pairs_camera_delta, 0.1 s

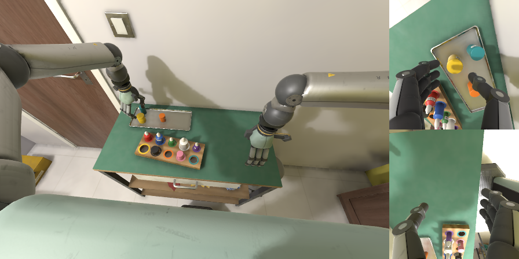R 236 84 608, 0 57 82, -9 82 -57, 105, tips 0 -62 145, 23 60 147, 0 60 147, -23 60 147. L -308 -104 781, 1 55 83, 59 -68 44, 56, tips 0 38 145, 23 -36 147, 0 -36 147, -23 -36 146. Base. Head 5 56. Camera 1493, 0 -56 -83

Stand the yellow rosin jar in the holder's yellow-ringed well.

R: position x=+0 y=+0 z=+0 grip=+1 thumb thumb_x=+0 thumb_y=+0 thumb_z=+0 index index_x=+0 index_y=+0 index_z=+0 middle middle_x=+0 middle_y=+0 middle_z=+0 ring ring_x=+0 ring_y=+0 ring_z=+0 | L: position x=+1 y=+4 z=+8 grip=+1 thumb thumb_x=+0 thumb_y=+0 thumb_z=+0 index index_x=+0 index_y=+0 index_z=+0 middle middle_x=+0 middle_y=+0 middle_z=+0 ring ring_x=+0 ring_y=+0 ring_z=+0 | base forward=+0 left=+0 turn_left=+0.0
